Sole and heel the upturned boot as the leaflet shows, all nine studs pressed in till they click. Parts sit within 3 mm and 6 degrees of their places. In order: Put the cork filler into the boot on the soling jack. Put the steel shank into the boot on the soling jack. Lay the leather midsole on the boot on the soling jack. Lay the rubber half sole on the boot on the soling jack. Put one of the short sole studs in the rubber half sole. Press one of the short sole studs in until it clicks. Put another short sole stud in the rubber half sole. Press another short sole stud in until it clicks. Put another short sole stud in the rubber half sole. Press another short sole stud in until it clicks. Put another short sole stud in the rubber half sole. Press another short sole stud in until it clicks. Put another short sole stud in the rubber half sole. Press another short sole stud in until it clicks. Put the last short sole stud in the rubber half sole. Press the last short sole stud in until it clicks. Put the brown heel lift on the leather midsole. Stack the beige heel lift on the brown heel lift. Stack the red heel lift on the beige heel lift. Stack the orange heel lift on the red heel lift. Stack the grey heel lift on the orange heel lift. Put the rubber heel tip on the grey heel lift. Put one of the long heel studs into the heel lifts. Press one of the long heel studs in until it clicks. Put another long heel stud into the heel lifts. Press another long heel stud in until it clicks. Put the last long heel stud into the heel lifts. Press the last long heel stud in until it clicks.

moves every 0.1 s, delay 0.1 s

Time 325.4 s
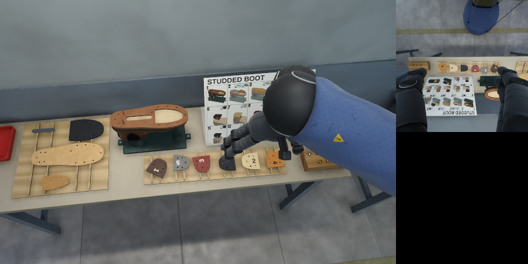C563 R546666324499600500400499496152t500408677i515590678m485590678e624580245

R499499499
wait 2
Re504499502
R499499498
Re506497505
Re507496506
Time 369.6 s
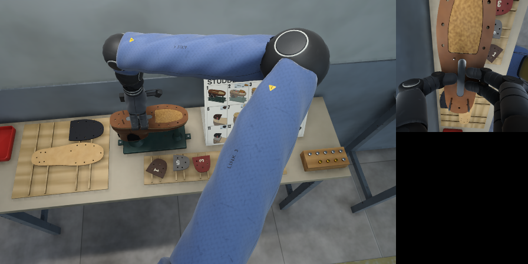C563 R454729382498600501512502401015t500479659i515517660m485517660e547602338

R499498499t500499500i500502500m500501500
hold
R499497499t500501500m500501500
R499493499t500501500
R499488498
R499485498e499492498
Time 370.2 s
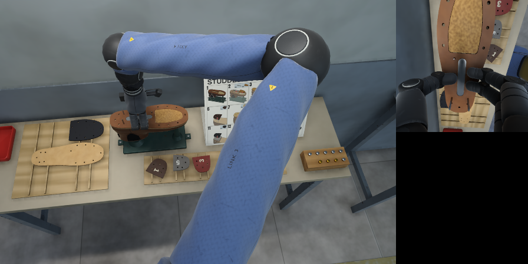C563 R454728382498600501512502401017t500479659i515519660m485519660e547601338

R499486499
R499490499m500499500
hold
hold
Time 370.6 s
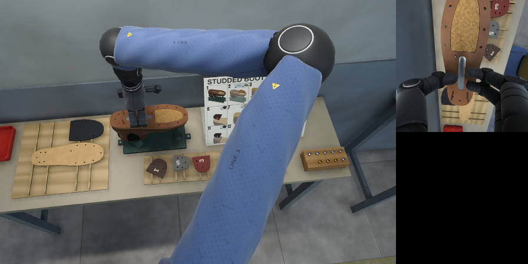C563 R454723382498600502512502401017t500479659i515519660m485519660e547598337

hold
hold
R495495498t500496500i500504501m500505500
R490491497t500488500i500513500m500513500
R479486494499500499500t500483504i500520508m500521508
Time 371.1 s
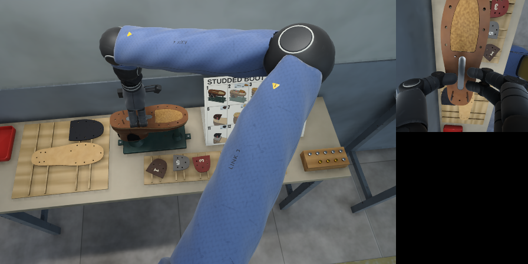C563 R454723382498600501512502401018t500479659i515519660m485519660e547597337

R469484491t500481513i500525518m500525518
R457489489t500475517i500522515m500522515e468496513
R450498487t500477513i500516508m500516508e461500516
R448509487i500513503m500513503e458506518
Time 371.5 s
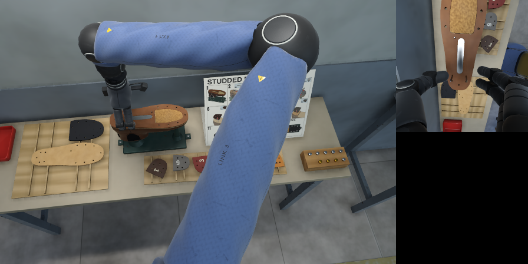C563 R442718379499600501512501401067t500456671i515546675m485546675e538595340

R449516488e458512518
R452522488e459517517
R453526487t500499499
R455528487
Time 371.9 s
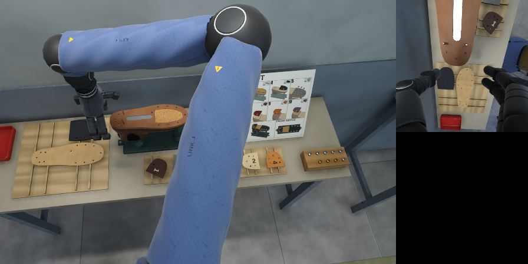C563 R421725374499600500512500401095t500441677i515558678m485558678e519598348

R455529488500500500500t500499500
R455529488e456523511
R454529488e456522509
R455529488
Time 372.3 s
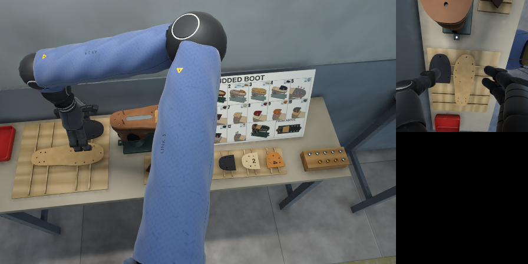C563 R402738369500600500512500401097t500440677i515559678m485559678e500607353

R456529488
R457530488
R458530489
R465530490
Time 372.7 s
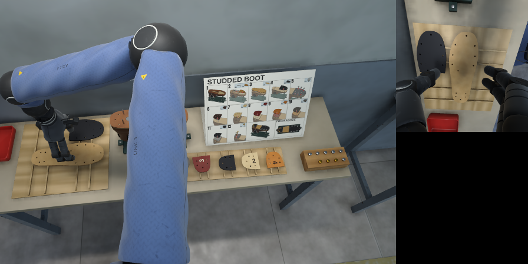C563 R383750365500600499512499401097t500439677i515559678m485559678e481618356

R474528492e470522499
R486521496501500500500
R495514498
R499506499
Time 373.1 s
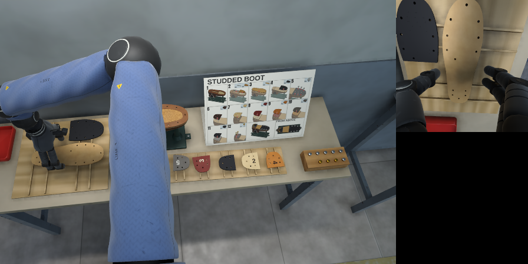C563 R372762362500600500512500401097t500439677i515559678m485559678e468626355

hold
hold
R499499498
hold
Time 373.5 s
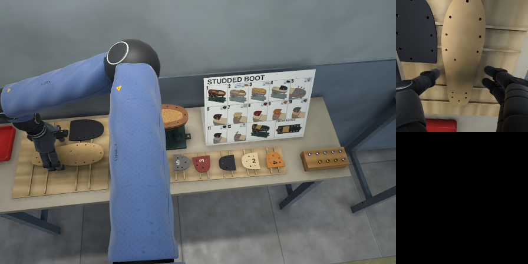C563 R372764362500600500512500401097t500439677i515559678m485559678e468628355

hold
R500499499
hold
hold
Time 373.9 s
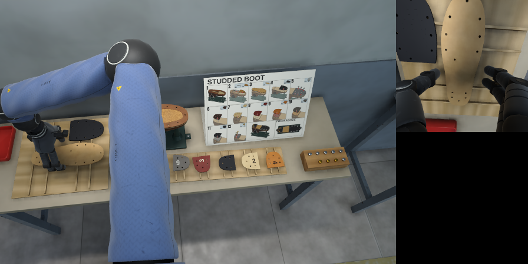C563 R372764362500600500512500401097t500439677i515559678m485559678e468628355

hold
R500503499
R500507500
R500512501
R499514501
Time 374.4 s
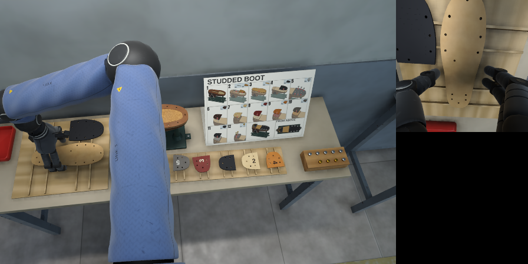C563 R372767362500600500512500401097t500439677i515559678m485559678e468629355

R499513500500500500500
R500509499
hold
R500502499
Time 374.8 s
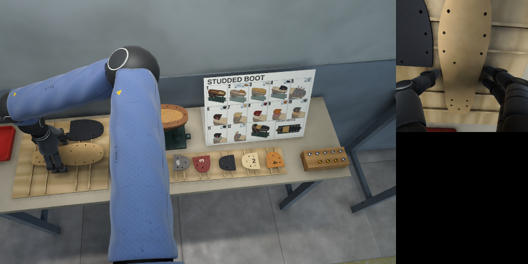C563 R372771362500600499512499401097t500439677i515558678m485558678e467633355

hold
hold
Rt500505500i500495500m500495500
hold
hold
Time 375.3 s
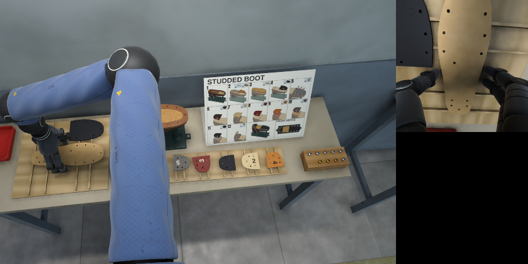C563 R372771362500600499512499401096t500440677i515558678m485558678e467633355

Rt500504500i500495500m500495500
Ri500494500m500495500
Rt500503500i500499500m500499500
Rt500503500
Rt500504500
Rt500505500m500499500
hold
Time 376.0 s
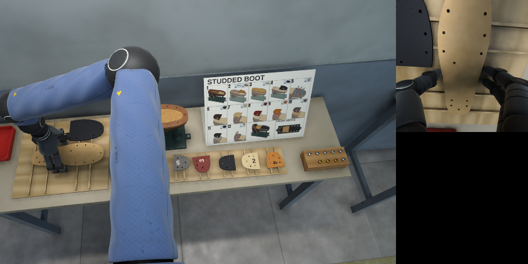C563 R372771362500600499512499401092t500444676i515558678m485558678e467633355

Rt500505500
Rt500505500
hold
Rt500505500
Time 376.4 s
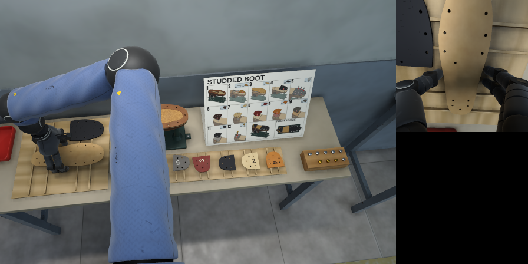C563 R372771362500600499512499401089t500446676i515558678m485559678e467633355

hold
Rt500505500
Rt500505499
Rt500503500i500496501m500497501
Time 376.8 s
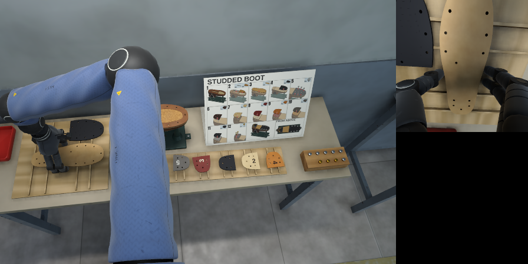C563 R372771362500600499512499401088t500448677i515558677m485559678e467633355

Rt500507500i500492501m500493501
Rt500511499i500489500m500489500
R500500499i500489500
R500497499t500512499i500487500m500489500
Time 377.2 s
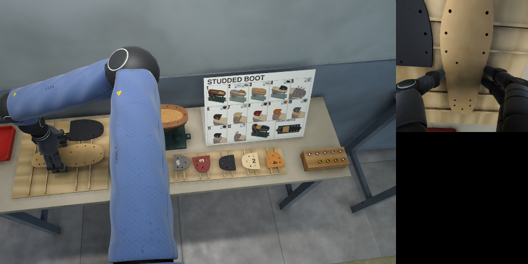C563 R372771362500600499512499401082t500452676i515557678m485555678e467633355

R500491499t500512499i500485500
R499484499m500492500
R499482499t500513498i500487499
R499485499t500514498
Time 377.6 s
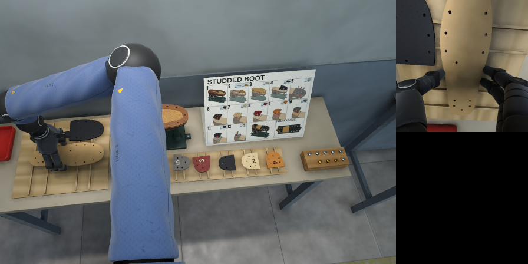C563 R372767362500600500512500401080t500451677i515555678m485553678e468631356

R499490499
hold
hold
hold
R503495498
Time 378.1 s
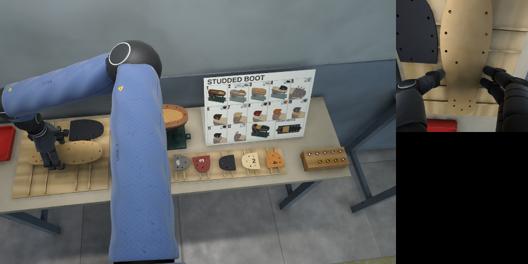C563 R372764362500600500512500401080t500451677i515555678m485553678e469628356

R507489496
R515481493e516485501
R522473490
R528465488
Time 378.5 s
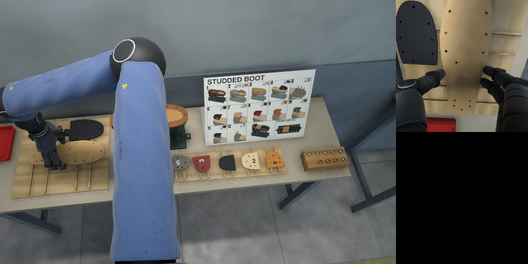C563 R375761361500600500512500401080t500451677i515555678m485553678e473625356

R532462486
R534458486
R534458485499501499500e537471494
R534459485e536470492
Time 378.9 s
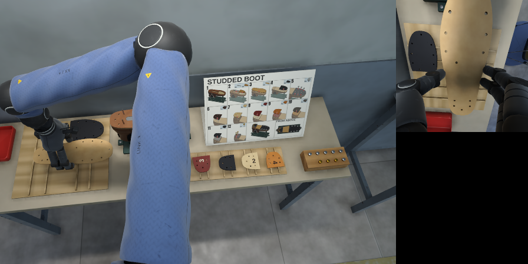C563 R389745356499600501512501401080t500451677i515555678m485553678e488614355

R534459486
R536459489
R539462492
R542465496e545476485
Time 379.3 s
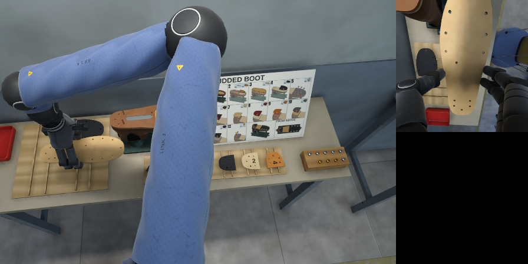C563 R404729351500600501511501401080t500451677i515555678m485553678e505601351

R544468501
R546474507500501499500
R548480513
R549487520e544496482
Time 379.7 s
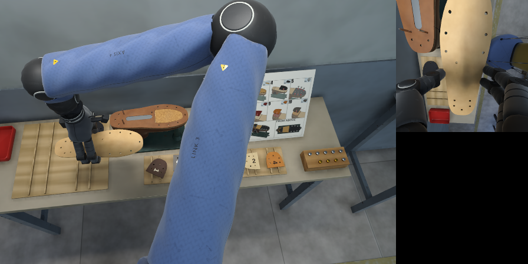C563 R423716351500600501511501401080t500451677i515555678m485553678e525593344

R548492525e541497482
R546496528e536502484
R544498527e533504485
R539499526
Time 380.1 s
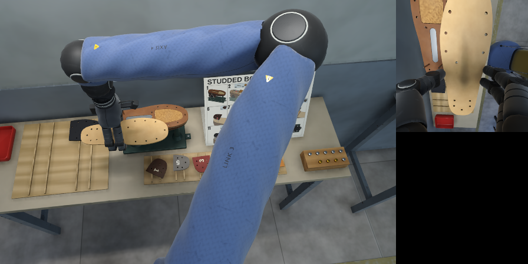C563 R443712362500600500510500401080t500451677i515555678m485553678e543591337

R532501521501501499500
R521504513
R510505506
R502503501
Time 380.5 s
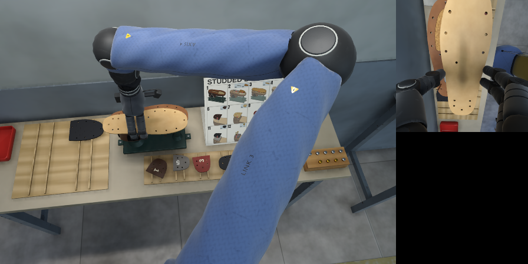C563 R458714371500600500510500400080t500451677i515555678m485553678e553593332

hold
hold
hold
R499499502
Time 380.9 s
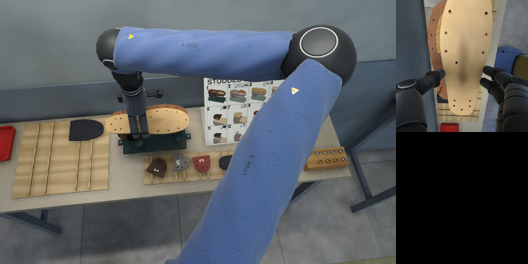C563 R458715372500600501509501400080t500451677i515555678m485553678e553594332

R498500507500500499500
R497501514
R497501519
R497501521501500499500e490501506
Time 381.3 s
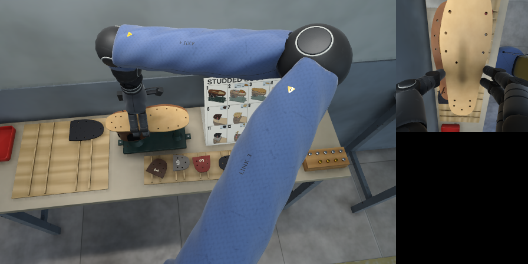C563 R458715375501600501510501400080t500451677i515555678m485553678e551594334

R497502519e489500506
R498503512
R499504505
R499502501
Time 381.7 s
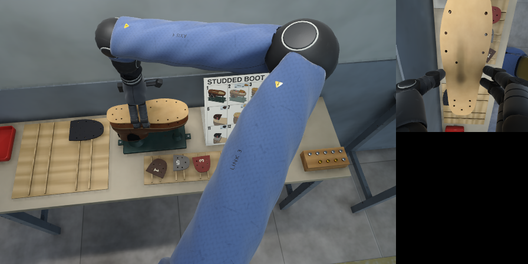C563 R457717383502600501510501400080t500451677i515555678m485553678e547595336

hold
hold
hold
hold
hold
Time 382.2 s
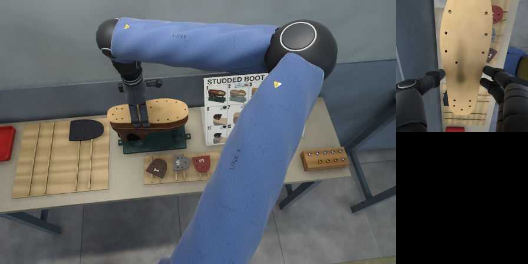C563 R457718384502600501510501400080t500451677i515555678m485553678e547595336

R499497499
hold
R499498499
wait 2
R499500499
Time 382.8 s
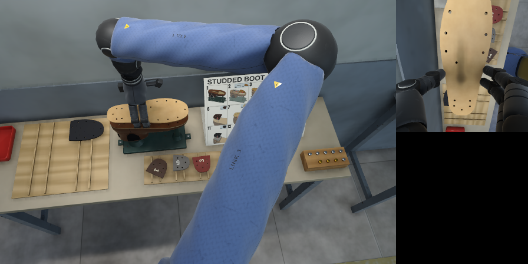C563 R457718384502600501510501400080t500451677i515555678m485553678e547595336

R499503498
R499504498
R499504499
hold
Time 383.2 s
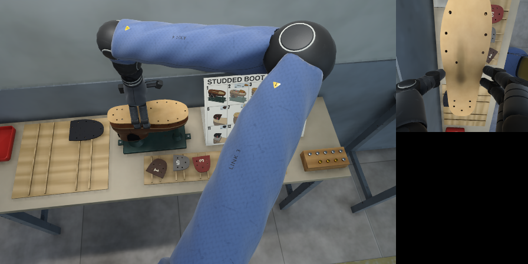C563 R457719384502600501510501400080t500451677i515555678m485553678e547596336

hold
hold
R499503498
R499508498
R499511499
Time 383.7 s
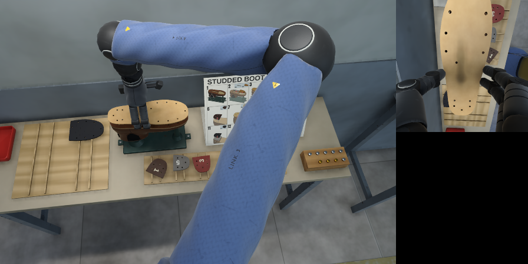C563 R457721384502600501510501400080t500451677i515555678m485553678e547598337

R499510499
R499508499
R499506498
hold
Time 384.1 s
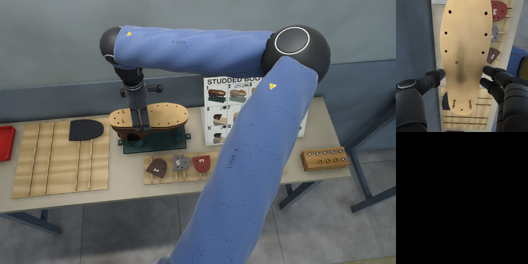C563 R457726384502600501510501400080t500451677i515555678m485553678e546600338

hold
R500499499
hold
Rt500510499i500491500m500495500
Rt500503500i500497500m500498500
Rt500499500i500501500m500501500
Rt500498500i500502500m500502500
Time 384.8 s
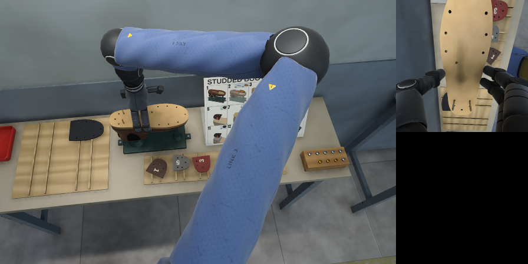C563 R457726384502600501510501400082t500451677i515556678m485553678e546601338

Rt500497500i500503500m500503500
Rt500497500i500503500m500503500
hold
Rt500495500i500499500m500499500
Rt500496500i500497500m500499500
Ri500496500
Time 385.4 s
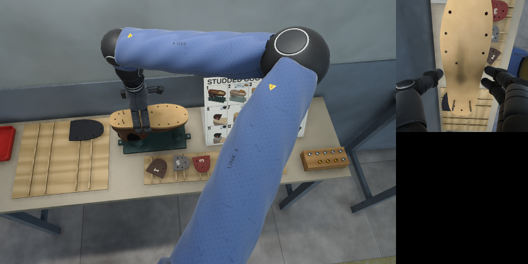C563 R457727384502600501510501400090t500445677i515559678m485556678e546601338

R499496499
R499492499
R499488499
R498485499
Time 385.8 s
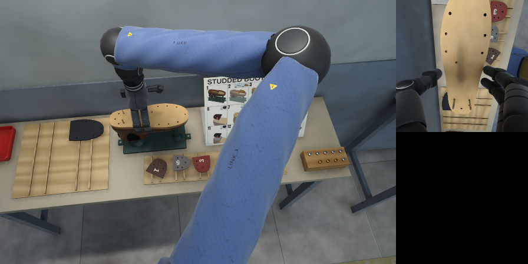C563 R457725384502600501510501400090t500443677i515556678m485556678e547600338

R498485499e499492498
R499490499
hold
hold
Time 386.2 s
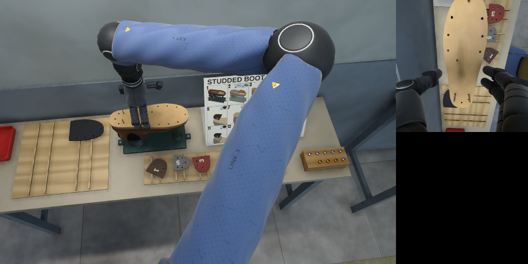C563 R457720384502600502510501400090t500443677i515556678m485556678e547597337

R499499499
R498499498t500495500i500504500m500504500
R494498497t500487500i500512500m500513500
R487496495t500480500i500521500m500521500
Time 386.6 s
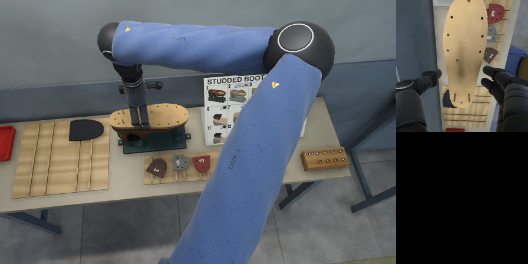C563 R457721384502600501510501400094t500441677i515557678m485557678e547597337

R476495493499502500500t500475499i500520500m500520500
R466494491499503501500t500479501i500523500m500523500
R455496489498504501500t500485500e469501514
R449499488498504500500i500511499
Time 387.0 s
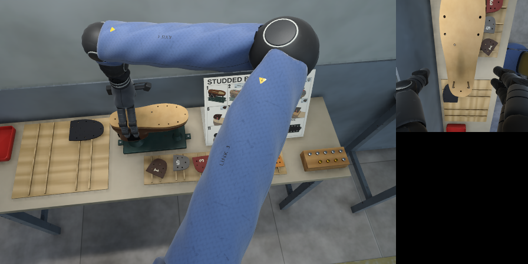C563 R446719381501600500507500400149t500413677i515584678m485585679e541597340

R446504491498504500500t500496499i500503500m500503500
R446511493499504501500i500501500
R448518496499505501500e457517517
R452524499498505501500e455521516
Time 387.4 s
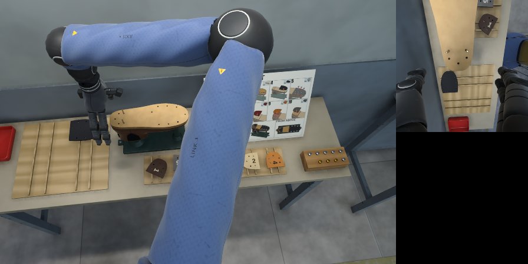C563 R423723377501600497500497400152t500408676i515590678m485591678e523599347

R455530503498505501500e456527515
R459535506499504501500e460531513
R462538507499504501500e462532511
R465540508499504501500e463533509
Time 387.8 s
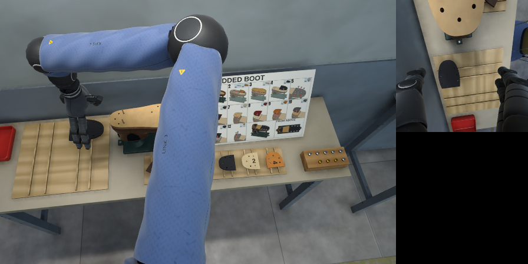C563 R405736379500600494493494400152t500408676i515590678m485591678e504608353

R466540509500504501500
R468540508500504501500
R474538506500503501500
R481534505501502501500
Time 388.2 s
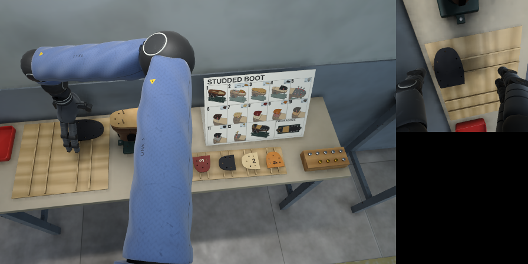C563 R391754383499600491487491401152t500408676i515590678m485591678e487622356

R490525502
R497515500501501500500
R500507499
hold
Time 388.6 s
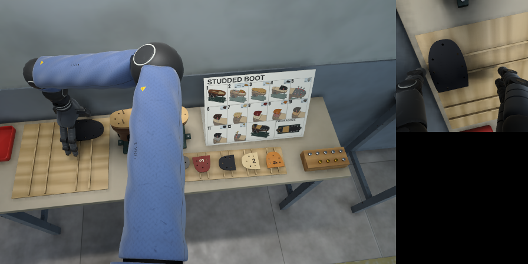C563 R387764384499600492486492401152t500408676i515590678m485591678e481631356

hold
hold
R499501501
R499504502
R499507501
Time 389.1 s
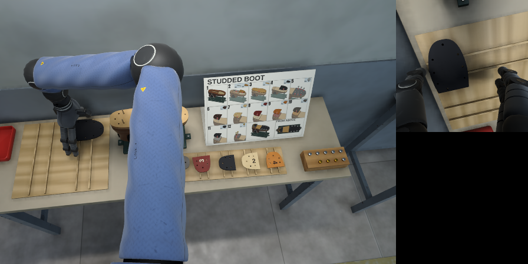C563 R387764384499600492486492401152t500408676i515590678m485591678e481632356

R499509500501499500500
R499508499
R499506498
R498502495e497502500
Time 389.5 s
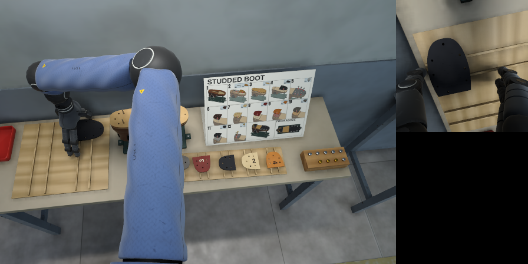C563 R387768385499600493487492401152t500408676i515590678m485591678e480634356

R498500491e498500501
R498498488
R498498488
R499493493
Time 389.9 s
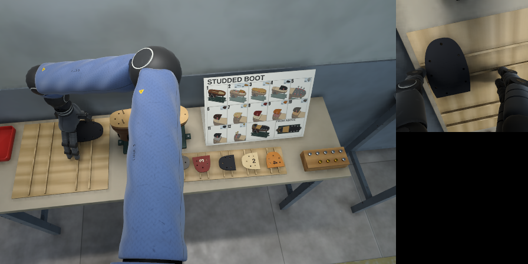C563 R386769382499600493487493401152t500407676i515590678m485591678e480634356

R499489498t500501501
R499486501t500501500
R499487500
R499490499
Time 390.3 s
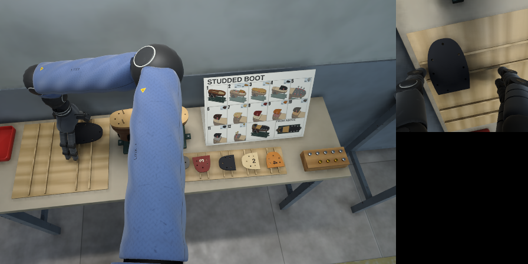C563 R386766381499600493486493401152t500408677i515590678m485591678e481632356

hold
hold
hold
hold
R498499502501500500500t500505500i500496500m500496500
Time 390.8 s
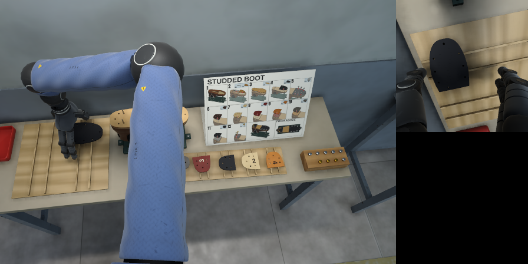C563 R386763381499600493486493401152t500408676i515590678m485591678e481630356

R497499505502500500500t500513500i500488500m500488500
R495499508504500499500i500488500
R493499510505500499500t500510500i500489500m500490499
R494500509504500499500t500507500i500489500m500490499
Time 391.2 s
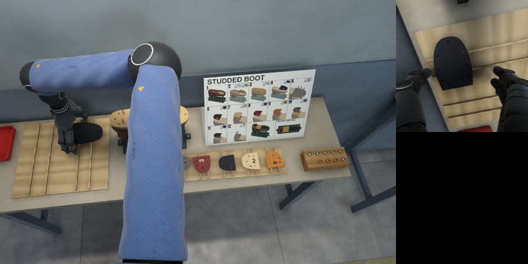C563 R385764384499600497487496401136t500420677i515579678m485579679e480630356

R497502505t500506500i500489500m500489500
R498501501502500500500t500505500i500489500m500489500
Rt500506500i500489500m500488500
Rt500507500i500489500m500489500
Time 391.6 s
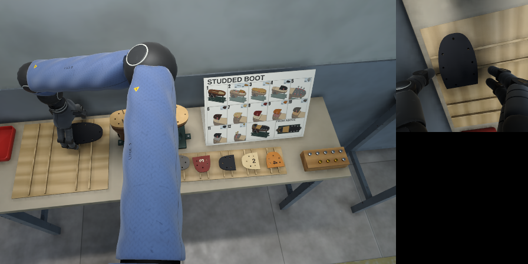C563 R384764386500600500486500401116t500428677i515566678m485567678e478631356

R500499499t500508500i500496500m500496500
Rt500508500i500496500m500495500
Rt500509500i500497500
Rt500498500i500498500m500498500
